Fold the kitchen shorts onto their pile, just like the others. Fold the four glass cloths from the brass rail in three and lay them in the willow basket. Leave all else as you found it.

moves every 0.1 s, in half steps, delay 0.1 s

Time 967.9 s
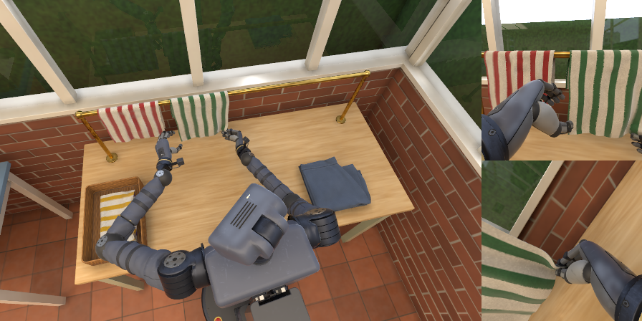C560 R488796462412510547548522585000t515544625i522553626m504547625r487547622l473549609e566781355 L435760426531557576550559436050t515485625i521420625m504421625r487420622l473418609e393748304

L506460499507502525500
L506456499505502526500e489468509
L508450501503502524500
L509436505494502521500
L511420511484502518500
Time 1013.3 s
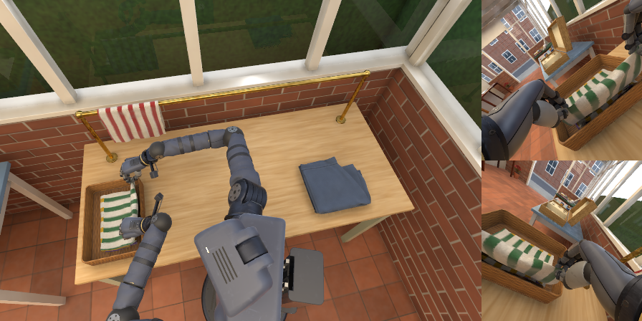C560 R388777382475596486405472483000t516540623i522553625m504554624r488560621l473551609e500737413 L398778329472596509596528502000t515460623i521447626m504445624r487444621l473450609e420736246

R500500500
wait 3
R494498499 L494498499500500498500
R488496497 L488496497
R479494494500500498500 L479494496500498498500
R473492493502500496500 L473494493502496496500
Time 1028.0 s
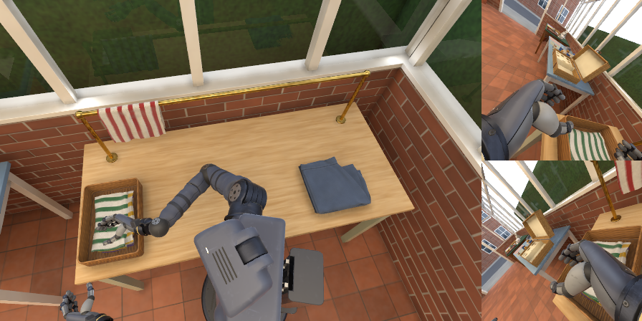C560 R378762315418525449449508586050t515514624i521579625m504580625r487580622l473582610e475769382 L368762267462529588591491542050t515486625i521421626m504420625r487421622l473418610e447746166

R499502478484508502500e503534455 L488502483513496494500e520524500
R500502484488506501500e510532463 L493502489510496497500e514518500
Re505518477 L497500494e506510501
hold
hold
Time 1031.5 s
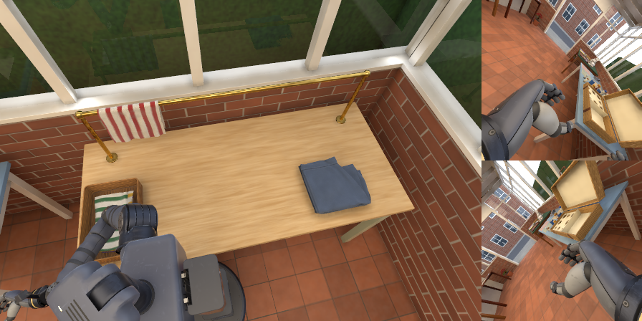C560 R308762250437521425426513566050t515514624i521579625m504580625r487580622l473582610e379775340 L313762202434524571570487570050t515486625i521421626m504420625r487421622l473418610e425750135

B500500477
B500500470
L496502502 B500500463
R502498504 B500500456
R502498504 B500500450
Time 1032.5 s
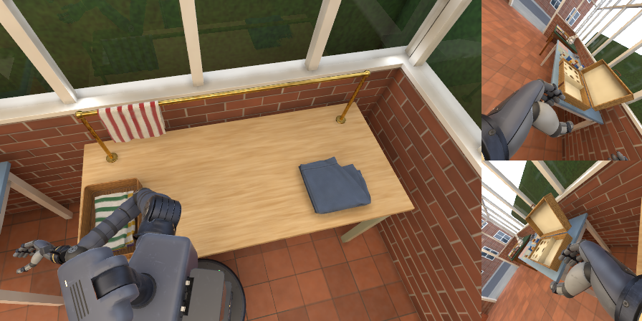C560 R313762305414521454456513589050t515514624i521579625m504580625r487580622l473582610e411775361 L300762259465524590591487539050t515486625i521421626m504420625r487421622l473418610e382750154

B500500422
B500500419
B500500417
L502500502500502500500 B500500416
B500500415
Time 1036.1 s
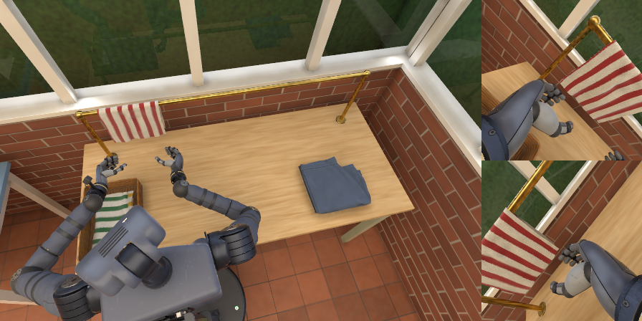C560 R419773413415517550552518583050t515514624i521579625m504580625r487580622l473582610e517783338 L372773402564522574577483439050t515486625i521421626m504420625r487421622l473418610e329758279

R488542536499498508500e468520472 L484542536499502494500
R488538538499496508500e467516478 L485536540499502494500
R489534542497496508500e466510486 L487532542497500494500
R489530544497496508500 L487528542497500494500
R489526544499496508500 L489526544499502494500
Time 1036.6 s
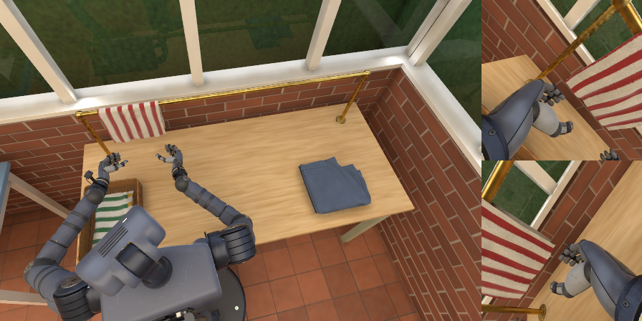C560 R415783425412510546547523585050t515514624i521579625m504580625r487580622l473582610e509786334 L367783414566519572575477437050t515486625i521421626m504420625r487421622l473418610e334760287

R490522548497496510500 L490524548499502492500
R490520552495496513500 L490520552499500488500
R490512554497496510500 L488514554499500490500
R490506554499498506500e478480537 L490506554499500494500
R490502550498500502500e480478537 L490500548
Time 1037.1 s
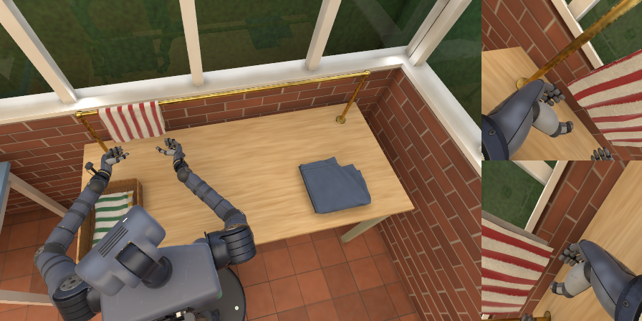C560 R413786438410503543542529586050t515514624i521579625m504580625r487580622l473582610e502783340 L365787427569514571572471437050t515486625i521421626m504420625r487421622l473418610e339758300

R491500541 L493500541500500498500
R494498531 L494500531
R496498521 L494498521
R499500510 L497500510
hold
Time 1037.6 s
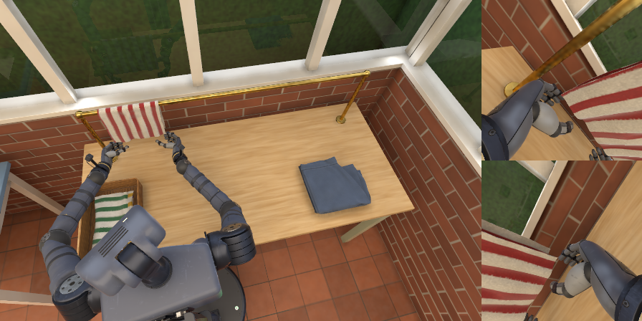C560 R411786445410503543542529586050t515514624i521579625m504580625r487580622l473582610e498779346 L364787435569514571571471436050t515486625i521421626m504420625r487421622l473418610e342754308

R500500500
hold
R500498500t500505500i500496500m500496500r500496500l500498500 L500498500t500495500i500505500m500505500r500504500l500503500
R500492500m500495500r500495500l500497500 L500492500i500506500r500505500
R500484500t500505500i500495500r500495500 L500484500t500495500i500506500m500505500r500505500l500503500
R500480500t500504500i500496500m500495500r500494500l500497500 L500478498t500495500i500506500m500505500r500505500l500503500
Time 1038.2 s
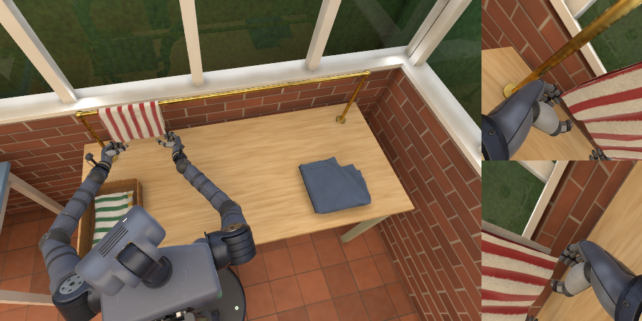C560 R411784446410504543543529586040t515519624i521574625m504575625r487575622l472579610e498779346 L364784435569514571572471437040t515481625i521427626m504426625r487426622l473422610e341753308

R500478498t500504500i500496500m500495500r500494500l500497500 L500476498t500495500i500506500m500505500r500506500l500504500
R500478500t500504500i500496500m500495500r500494500l500497500 L500478500t500496500i500506500m500505500r500506500
R500482500t500504500i500496500m500495500r500494500l500497500 L500482502t500495500i500507500m500505500r500506500l500504500
R500488500t500504500i500496500m500495500r500494500l500497500 L500490500t500495500i500506500m500505500r500506500l500504500
Rt500504500i500496500m500495500r500494500l500497500 Lt500495500i500507500m500505500r500506500l500504500
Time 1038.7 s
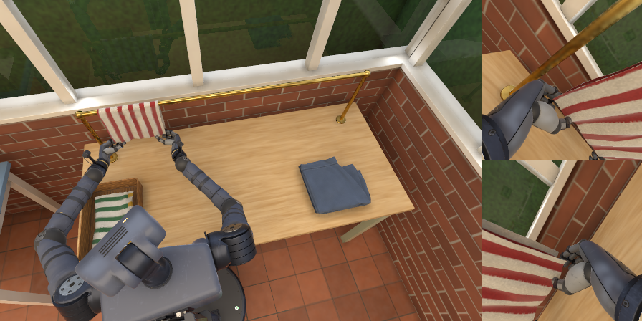C560 R411780446410504544543529586027t516525624i521568625m504567625r487565622l472574610e500778348 L364780435569514571572471437023t515474625i521437626m504434626r487435622l472428610e339750308

Rt500504500i500496500m500495500r500494500l500496500 Lt500495500i500507500m500505500r500506500l500504500
Rt499504500i500496500m500495500r500494500l500496500 Lt500495500i500507500m500505500r500506500l500505500
Rt499505500i500496500m500495500r500494500l500496500 Lt500495500i500507500m500506500r500506500l500505500
Rt500505500i500496500m500495500r500494500l500495500 Lt500494500i500507500m500506500r500506500l500506500
Rt500505500i500496500m500495500r500494499l500495500 Lt500494500i500507499m500506500r500506500l500506500
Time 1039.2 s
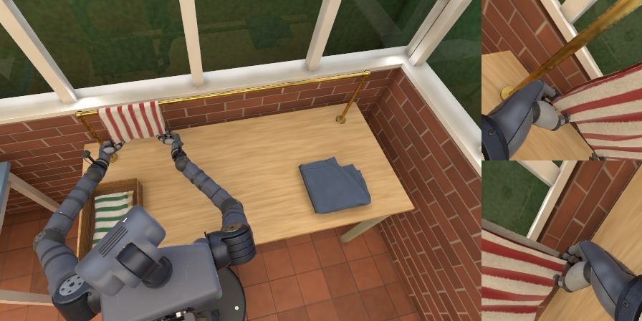C560 R411780446410504543543529586014t515532625i521562625m504559625r487556622l472568610e500778348 L364780435569514571572471437006t515466625i521447626m504442626r487444622l472435610e339750308

Rt500505500i500496500m500495500r500494499l500494500 Lt500494499i500507498m500506499r500506500l500506500
Rt500505500i500496500m500495500r500494500l500494500 Lt500494500m500506500r500506500l500506500
Rt500505500i500496500m500495500r500495500l500494500 Lt500494500m500505500r500506499l500506500
Rt500505500i500496500m500495500r500496500l500494500 Lt500493500m500505500l500506500
Rt500505500i500496500m500495500l501494500 Lt500495498i499503499l500507500
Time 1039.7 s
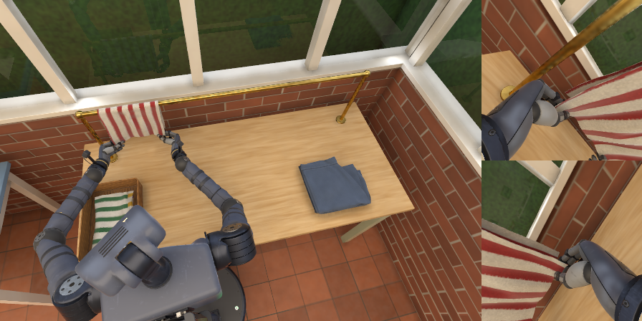C560 R411780445410504543543529586000t515539625i521556625m504552625r487548622l472559610e500778348 L364780435569514571572471437000t515463626i522449626m504449626r487452621l472445610e339750308

Rt500505500i500496500m500495500l501494500 Lt501489496i499506498m500503498l501507500
Rt500507500i500495500m500495500l500494499 Lt502482493i498510496m500504497
Rt500508499i500494499l500494499 Lt503477492i498512495m500504497
Rt500504499i500493499l500495500 Lt503478492
Rt500505498i500493498m501496498 Lm501504498
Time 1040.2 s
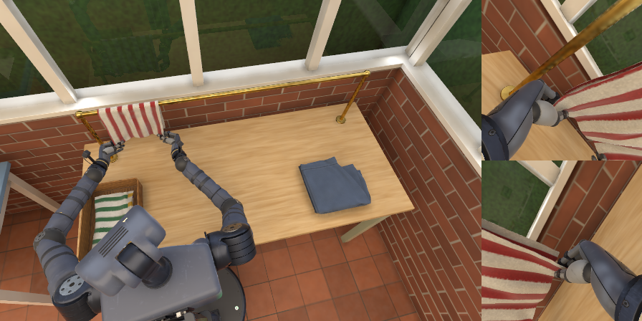C560 R411780445410504543542529586000t515538626i522553626m503550627r487547622l472550609e500778348 L364780435569514571572471437000t513461625i520448626m503450625r487453621l473451610e339750308

Rt501516496i499494498m501494497
R502500500t501524493i499492496m501493496
Rt502528491i498489496m501492496
R502500502
Ri498486495
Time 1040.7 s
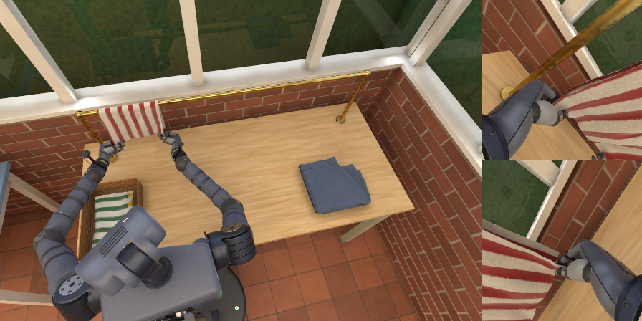C560 R411780446410504543542529586000t514544625i521556627m504547626r487547622l472549610e500778348 L364780435569514571572471437000t513461625i520448626m504450625r487453621l473451610e339750308

hold
hold
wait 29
R500502498 L500502500
R502504498 L502504500500500502500
R502510500500500498500 L502508500498500504500
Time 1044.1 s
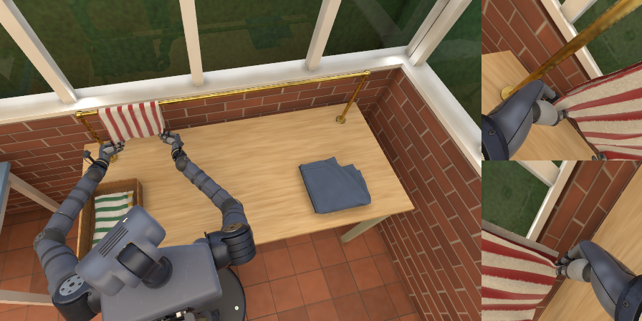C560 R411781445410504543543529586000t514545625i521556627m504547626r487547622l472549610e500778348 L364781435569514571572471437000t513461625i520448626m504450625r487453621l473451610e339751308

R502512502502500496500 L502512500497500504500
R500516500 L500514500497500504500
R502516500500500496500 L500516500497500504500
R502518500500500496500e504496503 L500516500497500504500
R502518500502500496500e504498502 L500516500497500504500
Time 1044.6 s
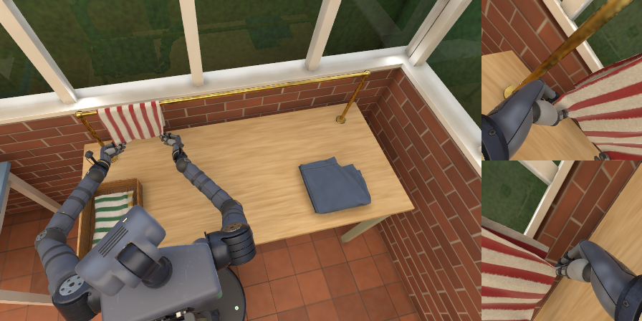C560 R412785446410507543544528586000t514545625i521556627m504547626r487547622l472549610e500778347 L364785435568519571573472437000t513461625i520448626m504450625r487453621l473451610e340751309

R502518500502498496500e500502498 L502516500497500504500
R502518500500498496500e498502496 L502518500497500504500
R502518500500500496500e498502496 L502518500497500504500
R502518500502500496500 L502518500497500504500
R502518500502500496500 L500516500497500504500
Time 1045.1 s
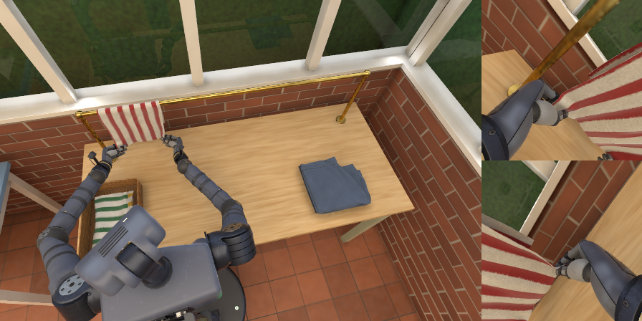C560 R412790446410510543544525586000t514545625i521556627m504547626r487547622l472549610e499779347 L364790435567525570574473438000t513461625i520448626m504450625r487453621l473451610e341751310

R502518500500500496500 L500516500497500506500
R502518500500500496500 L500516500497500506500
R502518500502500496500 L502516500497500504500
R504516500502500496500 L500514500497500504500
R502514500500500496500 L500512500
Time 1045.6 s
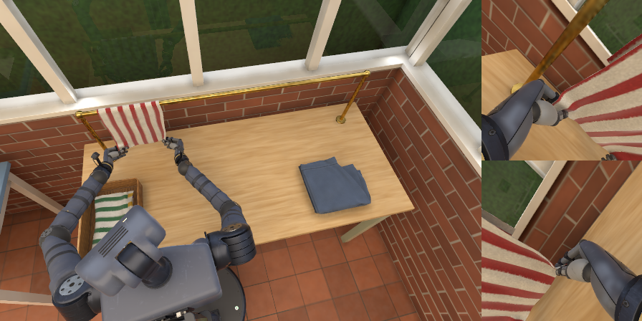C560 R413795446410513543545523587000t514545625i521556627m504547626r487547622l472549610e498779345 L364794435566529569575475439000t513461625i520448626m504450625r487453621l473451610e342751311

R502508500 L502510500498500502500
R500506500 L502508500
hold
hold
hold
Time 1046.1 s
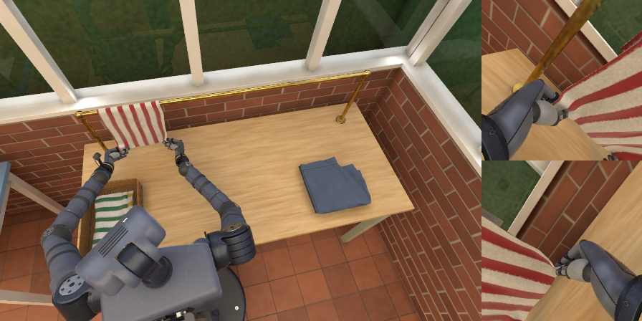C560 R413796446411514543545523586000t514545625i521556627m504547626r487547622l472549610e498779345 L364796435566531569575475439000t513461625i520448626m504450625r487453621l473451610e343752311

hold
hold
hold
hold
hold
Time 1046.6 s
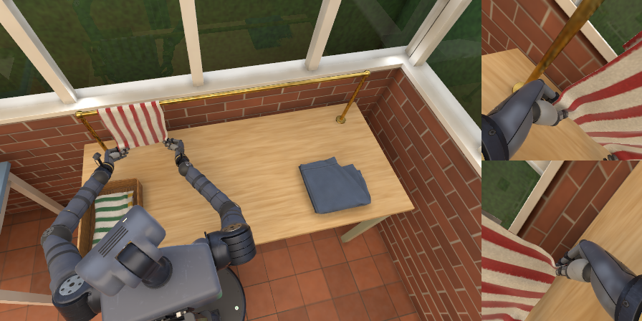C560 R413796446411514543545523586000t514545625i521556627m504547626r487547622l472549610e498779345 L364796435566531569575475439000t513461625i520448626m504450625r487453621l473451610e343752311

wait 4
Rt502515494i500489496m500499498r500503501l499503500 Lt503484494i500509497m500501499r500497501l498497500
Rt501495500i500504499m500510501r499515502l497514502 Lt502502499i501493501m500487501r500489501l496486502
Rt501479501i500517500m499529502r499526502l499527501 Lt502520500i501480501m500479501r499472502l497474501
Rt501473500i499520499m500526500r500526501l501528499 Lt501525500i500476500m500477500r500473501l501474500
Rt500474499i499518498r501516499 Lt500523500i500479499r501483499
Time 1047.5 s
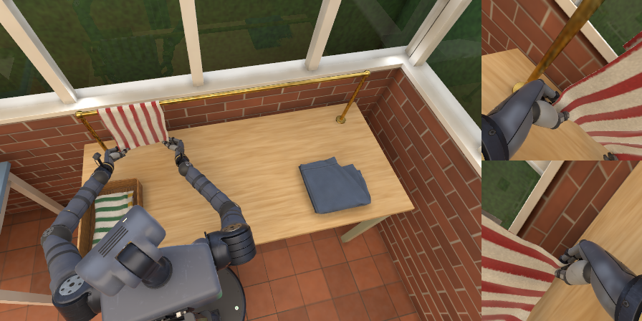C560 R413796446411514543545523586033t515525626i521573626m503573627r487574624l471577610e498779345 L364796435566531569575475439036t515480625i521429627m504428625r487426623l471425611e343752311

Rt500484498i500510498m501510498r501508498 Lt500511500i500488498m500489500r501491498l503492498
Rt500493499r500504498l501503500 Lt500503500l501495499
Rm500504500r500503499
Rm500501500
hold
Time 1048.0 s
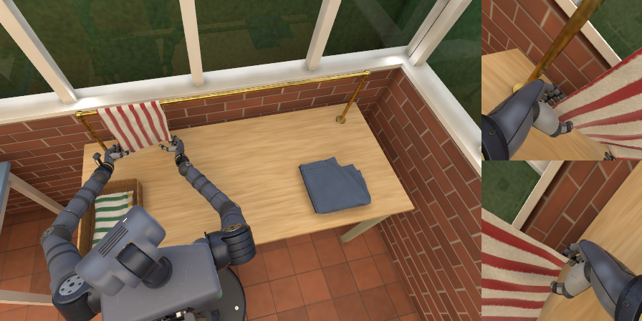C560 R413796446411514543545523586050t515514624i521580625m504580625r487579622l473582610e498779345 L364796435566531569575475439050t515486625i521421626m504421626r487420621l472418610e343752311

hold
hold
L500500498
R502500500 L500500496
R504500500 L497498494
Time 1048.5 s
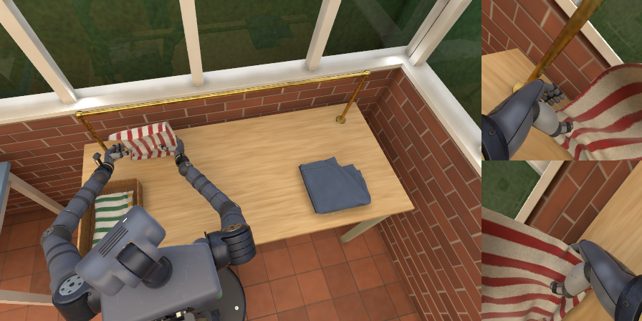C560 R413796446411514543545523586050t515514624i521580625m504580625r487580622l473582610e498779345 L364796434566531569575475439050t515486625i521421626m504420626r487420621l472418610e343752311

R506500501 L495498493
R510498503 L495498489
R514498502 L492498485
R516500502 L489498479
R521500504 L489498477
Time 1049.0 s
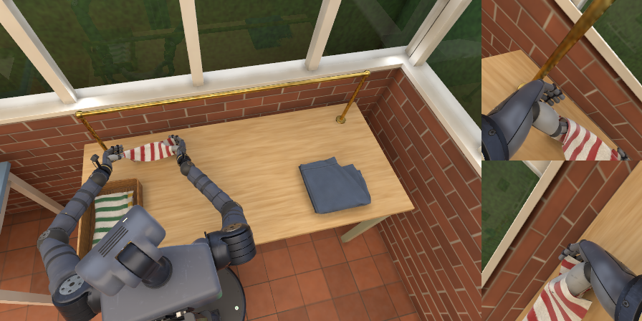C560 R416796446411514543545523586050t515514624i521580625m504580625r487580622l473582610e500780345 L362795431566531569575475439050t515486625i521421626m504420626r487420621l472418610e340752307

R523500505 L487496475
R527500505 L485496476
R524496497500502498500 L489492475498500502500e479490476
R518490482499502494500 L497482476498498504500e479488478
R518484466499506490500e528512481 L501468474497494508500e475486475
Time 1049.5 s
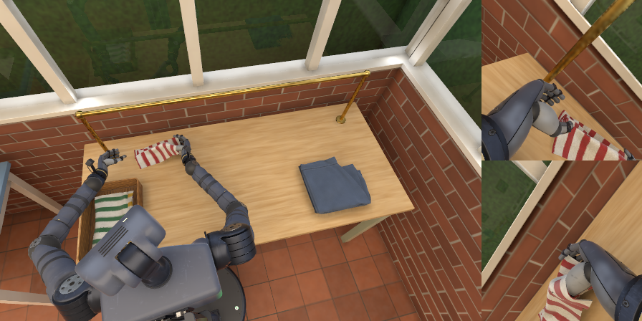C560 R422795445412517544547522586050t515514624i521580625m504580625r487580622l473582610e506779345 L359793424564533570577476441050t515486625i521421626m504420626r487420621l472418610e334751301

R522478449499508488500e535518472 L504458465495490513500e472484469
R522472445500508486500e537514475 L506448463494488515500e470478471
R518466449500510482500e530506484 L506446465492488517500
R512466462504506479500 L507452475496494521500
R505466477510500479500 L504460485503502522500
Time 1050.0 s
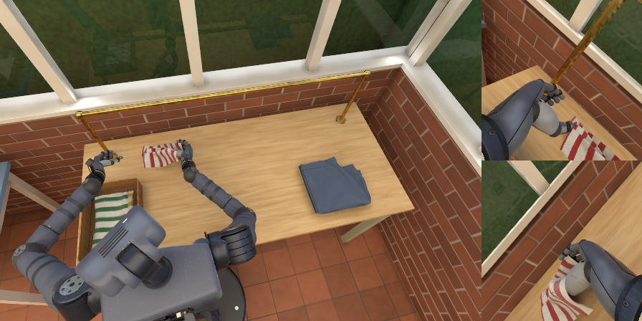C560 R427788433419530550555512582050t515514624i521580625m504580625r487580622l473582610e515782340 L360780416551545573585487448050t515486625i521421626m504420626r487420621l472418610e328745294

R502468486514496480500 L503468490507506521500
R501468488514494480500 L503470492507508521500
R501472488513494478500 L503472492507508521500
R501472488515494478500 L503474492507506523500
R499474488516494480500 L503478494507506523500
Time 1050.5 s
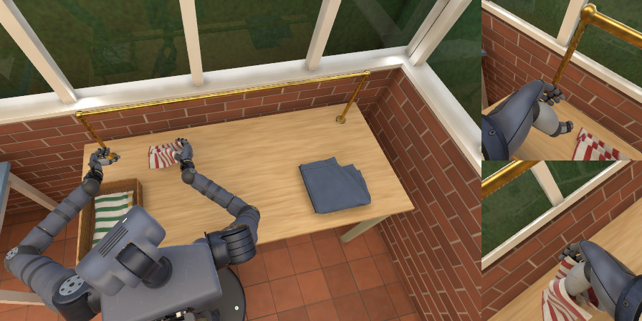C560 R428781430423538551552493585050t515514624i521580625m504580625r487580622l473582610e518780342 L360774413546550573582506443050t515486625i521421626m504420626r487420621l472418610e326743292

R499474490514494480500e516484516 L503478494509508523500
R499474492514494480500 L501480494509508523500
R499472492514494480500 L501482494507508521500
R499476490513494478500 L503482496507506521500
R497474492513494478500 L503482496507506521500
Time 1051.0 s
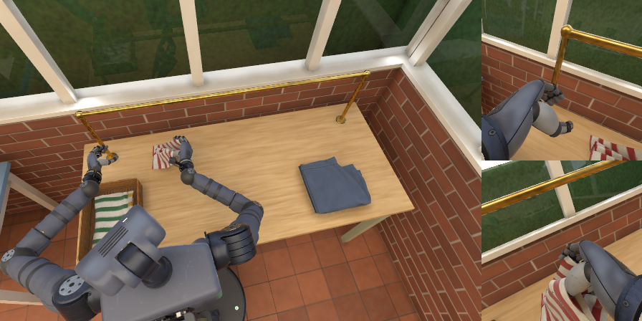C560 R427774427428546552544472585050t515514624i521580625m504580625r487580622l473582610e522776346 L361768412540555574575527439050t515486625i521421626m504420626r487420621l472418610e324742290

R497474494514496480500 L503482496507508523500
R497472492516496480500 L502482496509508523500
R495472493515494478500e511482521 L502482496509506521500e494490497
R495472495513494478500e511478523 L502482496507506521500
R498470496514494480500 L502480498507506523500
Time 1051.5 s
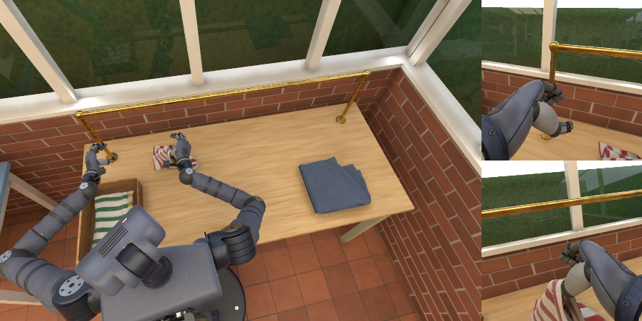C560 R427767426435552556533453582050t515514624i521580625m504580625r487580622l473582610e523772350 L361764411533557575563546437050t515486625i521421626m504420626r487420621l472418610e323739289

R497468494514494480500 L502478498507508523500
R495466495513494478500 L502478496507508521500
R494464497513494478500 L502474496507506521500
R494464497514494480500 L502472498507506521500
R494460497514494480500 L502470500509508523500
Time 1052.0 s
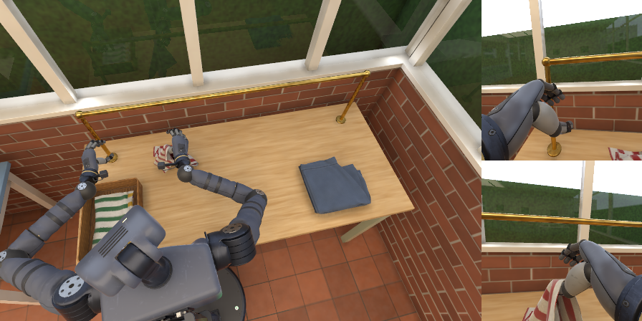C560 R426759425443557559518438576051t515514624i521580625m504580625r487580622l473582610e524767355 L361757410526559577548561437050t515486625i521421626m504420626r487420621l472418610e322737288

R494456497512496478500e501468528 L502466500505508522500
R494452499508496479500e498462532 L502458500500504520500
R490438501501498478500e489454540 L505442505494502519500
R487422506495500478500e474444548 L507424511486502518500
R481406510491500479500e460430555 L510406519482500516500
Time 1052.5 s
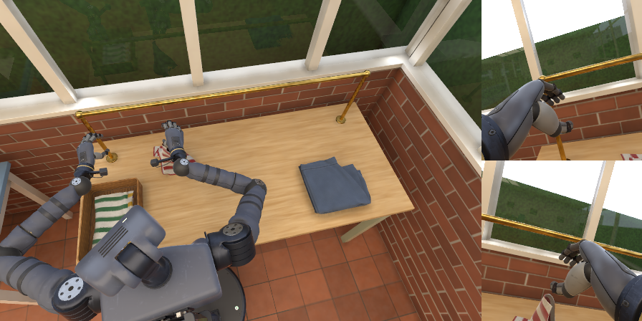C560 R423741425455566560501433574051t515514624i521580625m504580625r487580622l473582610e522756365 L362741412517566573532567433050t515486625i521421626m504420626r487420621l472418610e320725291

R480396517489500477500 L513398523480500517500
R478396521489500477500 L513396527480500517500
R479404523489500477500 L512402529482500516500e523402542
R481424526489500477500 L508422533482500516500
R484446530489500477500 L504446534480500515500
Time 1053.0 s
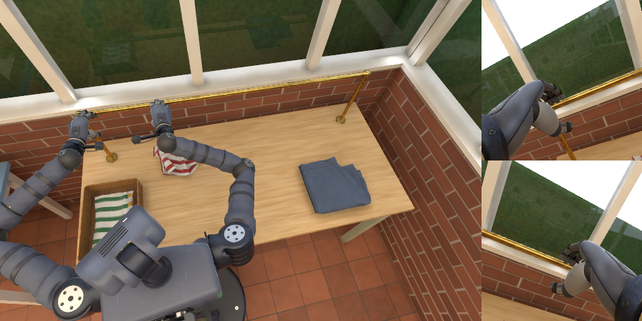C560 R419719430469579553489441580051t515514624i521580625m504580625r487580622l473582610e508735377 L364719419506578562524559423050t515486625i521421626m504420626r487420621l472418610e324701301

R486472538486502482500 L499472540477498511500
R487490546480502486500 L494490547476496505500
R488502552479502490500 L490502552476496501500
R488508552481504492500 L490510552480498498500
R491512543485504494500 L491512543484498500500e539488542
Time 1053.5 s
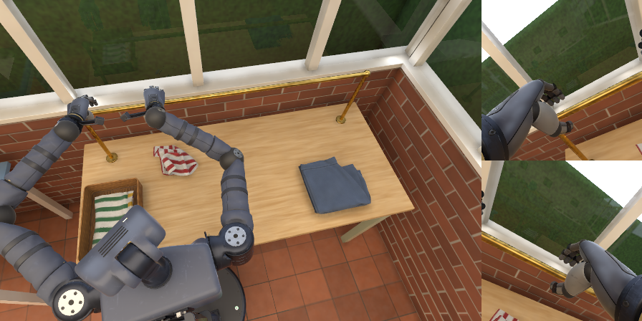C560 R415717443481591538484459590051t515514624i521580625m504580625r487580622l473582610e496724379 L362717432502590543523541412050t515486625i521421626m504420626r487420621l472418610e335692313

R494512533490502497500e482484500 L492512533488498499500
R496508519496500498500e492488501 L496506519
L501502506498500500500
R500500498500500500500
R500500498
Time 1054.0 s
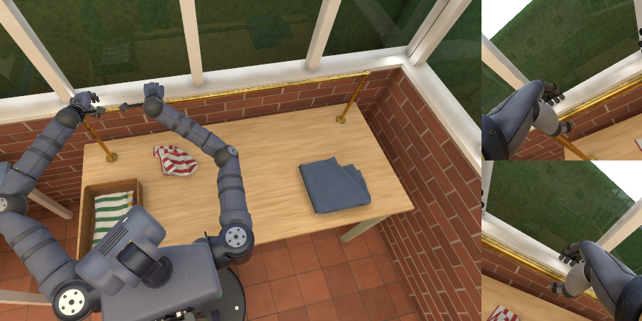C560 R415719446482592534484463591051t515514624i521580625m504580625r487580622l473582610e494721379 L361719435502592538523537410050t515486625i521421626m504420626r487420621l472418610e339691318

Rt500501500m500499500r500499500l500501500 Lt500497500i500501500m500501500r500501500
R503500494t500505500i500495501m500495500r500495500l500497500 L503500494t500496500r500505500l500505500
R510500483 L508500483t500492499i500504499m500502499
R520500467498498500500i500495500 L516500466t500497500i500504500m500505500l500502500
R529502454t500504500i500498500l500497499 L524502451498502498500t500495499i500503500m500502500l500501500
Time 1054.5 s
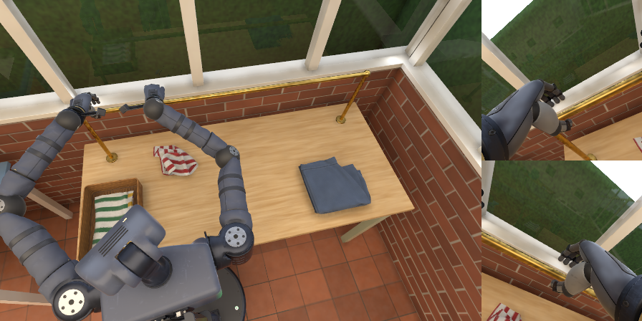C560 R417719443482592534483463592041t515519624i521575626m504575625r487575622l473579610e496723379 L363719431502592538523537410041t515479624i521424625m504423625r488425621l472422610e337690316

R535504443498498500500t500509499i500496499m500497499 L531504442498504498500t501490498i500506499m500504499
R541510439496496500500t499500500i499500500m500499500 L535508437496504498500t500501500i500501500m500501500e476492467
R544512444494496501500i500501500 L535512443496504497500e480492470
R543514455494496501500m500501500 L534514452496504497500e485498480
R540518463494498499500t500498500m500501500 L534520462494504499500e493500489
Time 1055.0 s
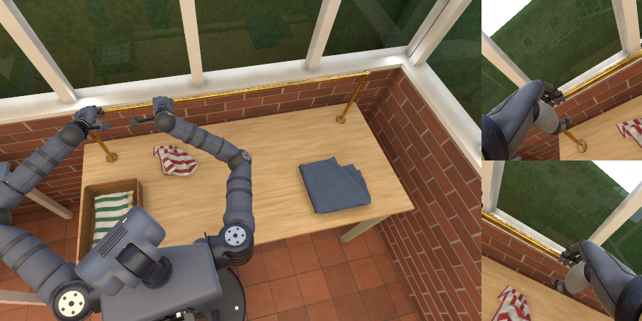C560 R427721428480593531481466592039t515520624i521574625m504574625r487575622l473577609e509729378 L372721416505593536521534409039t515479624i521426625m504425625r488425621l472422610e331689308

R537524469492498497500 L534524468492502499500
R537530473492498497500 L533530472492502497500t500501500
R537536475492498497500 L533536474492502497500
R539544475492498497500e547518486 L533544476492502499500
R538550477492498499500 L535550476492502499500
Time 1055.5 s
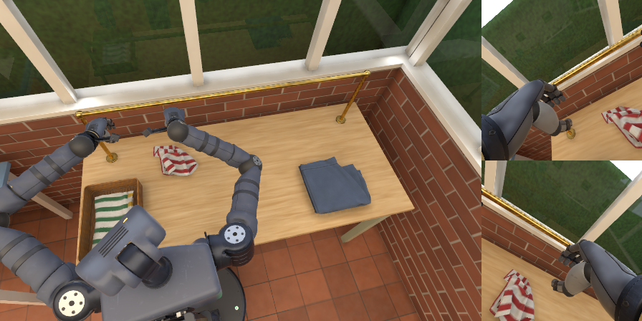C560 R438732420482596523478473594040t515519624i521575625m504574625r487575622l473577609e519734376 L382732408507596529520527406040t515481624i521426625m504425625r488425621l472422610e331691308

R538558479492498499500 L536558478492502499500
R538564481492500497500 L534564482492502499500e506516515
R539570485492500497500 L535570486492502499500e508518519
R537576489492498499500 L535576488494502499500e511526523
R537580491494498499500 L535582490494500499500
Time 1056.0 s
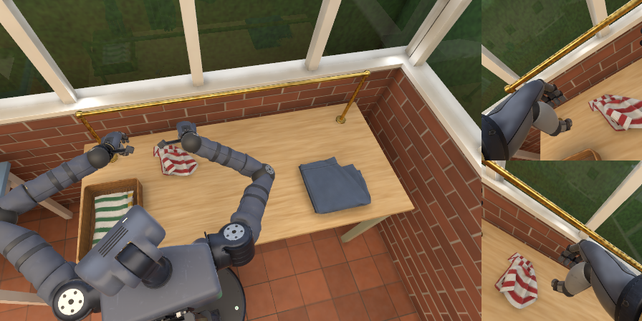C560 R447748416483597517477479595040t515519624i521575625m504574625r487575622l473577609e533742368 L390748403508597523519521404040t515481624i521426625m504425625r488425621l472422610e332696312

R537584493494498497500 L536584494492502499500
R534584498494498497500 L530584496492502499500
R530580500494498499500 L526580499494500499500e519536528
R524566501494500499500 L522564501496500498500
R518548502496500498500 L516546502
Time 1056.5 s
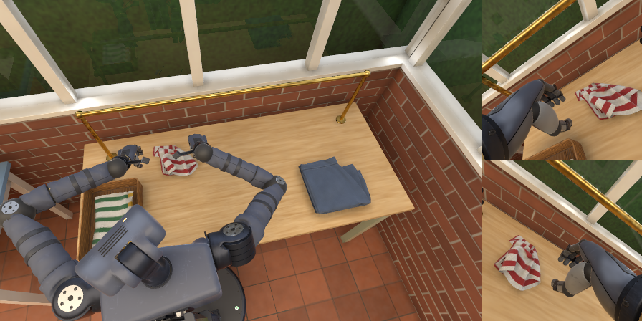C560 R456771415485598511476486596040t515519624i521575625m504574625r487575622l473577609e543748359 L399770402510598516518514403040t515481624i521426625m504425625r488425621l472422610e337706320

R510528501 L508530501498502500500
L504512500
R500500500
hold
hold
hold
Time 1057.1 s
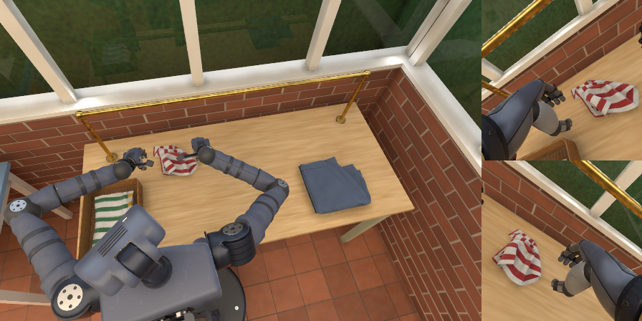C560 R457773415485598510475486596040t515519624i521575625m504574625r487575622l473577609e544749358 L399773402509598516517514402040t515481624i521426625m504425625r488425621l472422610e338709321

R496500500498504500500 L494498499502500498500
R492502501498510500500 L490494497
R488506499498516500500 L485492494503500496500
R486510500498520500500 L481490492505502495500
R484512500498526500500 L477490491505502495500
R480514500496530500500 L475488491507502493500
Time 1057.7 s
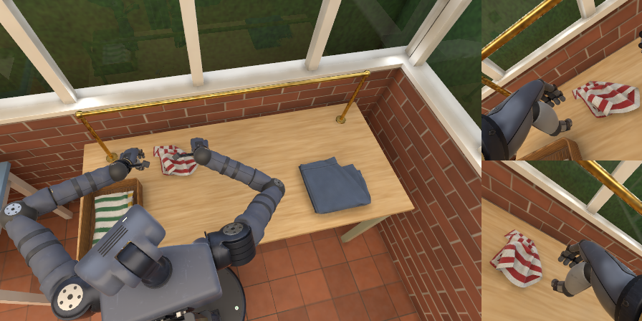C560 R455774415486598510488488599040t515519624i521575625m504574625r487575622l473577609e537753360 L396771401513597519517516403040t515481624i521426625m504425625r488425621l472422610e333709316

R480516500496530500500 L473486489507502493500
R480518500496530500500 L471484489507502493500
R480520500496532500500e451514514 L473484489507502493500e476494465
R482522500496532498500 L473486489505502493500
R484522502496530498500 L473484489505502493500
